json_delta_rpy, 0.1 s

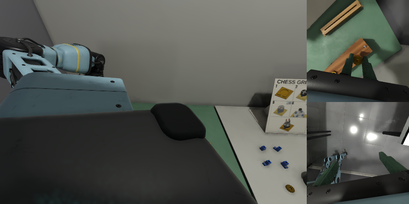R 350 -508 434, 0 0 -100, 0 -100 0, 110. L -10 755 157, -19 -6 -98, -30 95 0, 24. Base. Head 70 40. Camera 79 80 623, 26 72 -64, 94 -34 0

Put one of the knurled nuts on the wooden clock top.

{"left": {"position": {"x": -11.3, "y": 1.1, "z": -5.0}, "rotation": {"roll": 0.0, "pitch": 0.2, "yaw": 3.6}, "grip": 0.00}}
